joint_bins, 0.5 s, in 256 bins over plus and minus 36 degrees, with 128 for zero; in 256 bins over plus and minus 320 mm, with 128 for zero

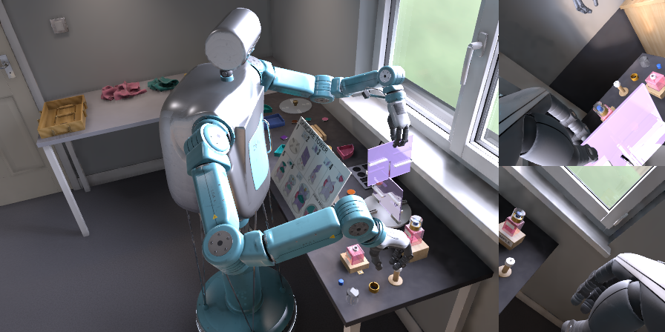R joints 47 62 -27 95 75 -73 -7, 520 -389 1062, 0 0 -100, 91 42 0, 21, tips 15 29 125, 21 65 126, 4 65 125. L joints 66 26 -39 79 72 -85 -31, 566 141 1067, 2 1 -100, -41 91 0, 0, tips 15 -39 125, 21 -54 125, 5 -52 125. Torso joints 370. Base. Camera 411 -1078 1844, -23 78 -58, 97 23 -8

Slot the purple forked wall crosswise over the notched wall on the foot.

128 128 128 128 128 128 128 57 128 128 128 128 128 128 128 128 128 112 130 124 130 118 144 122 0 128 128 128 128 128 128 128 128 128 128 128 128 128
